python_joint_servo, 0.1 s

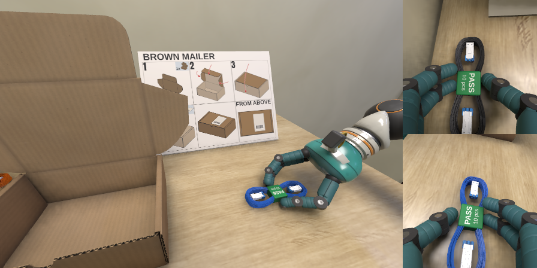R joints 54 30 -40 63 103 -88 -19, 439 -50 20, -42 68 -60, 75 64 19, 30, tips 0 -23 145, 12 23 147, -12 23 147. L joints 44 61 -29 44 111 -62 0, 574 492 21, 46 -46 -76, -81 -56 -16, 29, tips 0 23 146, 12 -23 147, -12 -24 147. Torso joints 474. Base. Head 20 30. Camera 193 31 271, 82 29 -50, 34 -94 0
right.servo_j([0.949, 0.522, -0.699, 1.101, 1.790, -1.542, -0.323])
right.gripper.move(0.030)
right.move_thumb(0.000, -0.023, 0.145)
right.move_index(0.012, 0.023, 0.147)
right.move_middle(-0.012, 0.023, 0.147)
left.servo_j([0.769, 1.058, -0.501, 0.760, 1.930, -1.085, -0.002])
left.gripper.move(0.029)
left.move_thumb(0.000, 0.023, 0.146)
left.move_index(0.012, -0.023, 0.147)
left.move_middle(-0.012, -0.024, 0.147)
torso.move(0.474)
base.move(0.000, 0.000, 0.000)
head.move(0.347, 0.522)

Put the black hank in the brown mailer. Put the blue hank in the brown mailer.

right.servo_j([0.950, 0.525, -0.697, 1.108, 1.791, -1.541, -0.320])
right.gripper.move(0.020)
right.move_thumb(0.000, -0.020, 0.144)
right.move_index(0.012, 0.020, 0.146)
right.move_middle(-0.012, 0.020, 0.146)
left.servo_j([0.764, 1.061, -0.500, 0.770, 1.929, -1.079, 0.001])
left.gripper.move(0.009)
left.move_thumb(0.000, 0.019, 0.145)
left.move_index(0.012, -0.020, 0.146)
left.move_middle(-0.012, -0.020, 0.146)
